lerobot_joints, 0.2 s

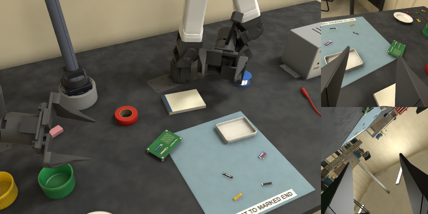R joints 33 -29 166 -31 60 25, 252 -56 99, 42 87 -24, -69 49 53, 75. L joints -66 5 153 77 25 33, 236 293 122, 68 -69 -24, -71 -71 1, 75. Camera 695 -144 564, -64 38 -66, 51 86 0
{"right_j1.pos": 32.7, "right_j2.pos": -29.1, "right_j3.pos": 166.3, "right_j4.pos": -30.8, "right_j5.pos": 59.7, "right_j6.pos": 24.8, "right_grip.pos": 100, "left_j1.pos": -66.0, "left_j2.pos": 4.8, "left_j3.pos": 153.2, "left_j4.pos": 77.2, "left_j5.pos": 25.3, "left_j6.pos": 32.7, "left_grip.pos": 100}

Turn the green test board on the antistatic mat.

{"right_j1.pos": 32.7, "right_j2.pos": -29.1, "right_j3.pos": 166.3, "right_j4.pos": -30.8, "right_j5.pos": 59.7, "right_j6.pos": 24.8, "right_grip.pos": 100, "left_j1.pos": -60.0, "left_j2.pos": 3.6, "left_j3.pos": 148.2, "left_j4.pos": 79.3, "left_j5.pos": 27.6, "left_j6.pos": 28.6, "left_grip.pos": 100}
